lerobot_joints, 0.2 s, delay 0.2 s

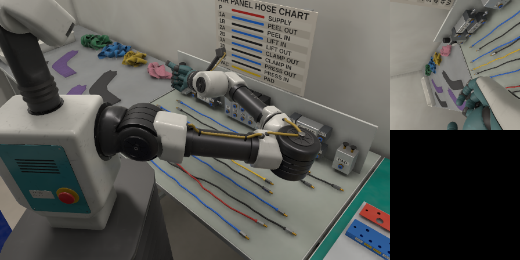R joints -1 77 126 -85 22 -57, 433 -160 385, 42 88 23, 64 -11 -76, 17, tips 17 25 106, 17 70 107, 6 44 74, -10 40 66, -22 39 60. Torso joints 358. Base. Camera -469 -382 854, 77 13 -63, 11 -99 -7
{"j1.pos": -1.0, "j2.pos": 77.0, "j3.pos": 125.6, "j4.pos": -85.2, "j5.pos": 22.2, "j6.pos": -57.3, "grip.pos": 18, "thumb_x.pos": 16.7, "thumb_y.pos": 24.8, "thumb_z.pos": 106.1, "index_x.pos": 17.1, "index_y.pos": 69.7, "index_z.pos": 107.3, "middle_x.pos": 6.2, "middle_y.pos": 43.6, "middle_z.pos": 74.4, "ring_x.pos": -9.8, "ring_y.pos": 40.0, "ring_z.pos": 66.4, "little_x.pos": -21.6, "little_y.pos": 38.8, "little_z.pos": 59.9, "t1.pos": 358.3, "forward.pos": 0.0, "left.pos": 0.0, "turn_left.pos": 0.0}

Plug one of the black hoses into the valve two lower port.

{"j1.pos": -6.2, "j2.pos": 74.2, "j3.pos": 124.2, "j4.pos": -75.8, "j5.pos": 4.2, "j6.pos": -30.0, "grip.pos": 18, "thumb_x.pos": 17.1, "thumb_y.pos": 24.6, "thumb_z.pos": 106.1, "index_x.pos": 17.0, "index_y.pos": 69.9, "index_z.pos": 107.3, "middle_x.pos": 6.2, "middle_y.pos": 43.6, "middle_z.pos": 74.8, "ring_x.pos": -9.9, "ring_y.pos": 40.5, "ring_z.pos": 66.3, "little_x.pos": -21.0, "little_y.pos": 39.1, "little_z.pos": 59.2, "t1.pos": 358.3, "forward.pos": 0.0, "left.pos": 0.0, "turn_left.pos": 0.0}
